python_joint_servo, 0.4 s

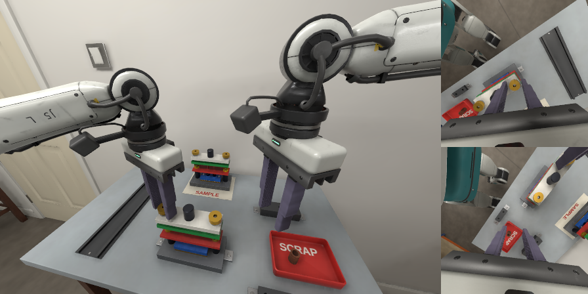R joints 151 39 -121 118 -45 83 148, 331 -163 193, 0 0 -100, 100 9 0, 44. L joints 105 21 -82 94 -75 102 -153, 428 56 150, 0 0 -100, 74 67 0, 40. Torso joints 235. Base. Camera 159 -20 434, 87 -20 -45, -22 -98 0
right.servo_j([2.638, 0.683, -2.118, 2.057, -0.779, 1.446, 2.577])
right.gripper.move(0.044)
left.servo_j([1.837, 0.364, -1.430, 1.632, -1.302, 1.788, -2.663])
left.gripper.move(0.040)
torso.move(0.235)
base.move(0.000, 0.000, 0.000)

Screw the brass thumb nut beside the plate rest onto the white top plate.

left.servo_j([1.900, 0.370, -1.509, 1.630, -1.249, 1.732, -1.787])
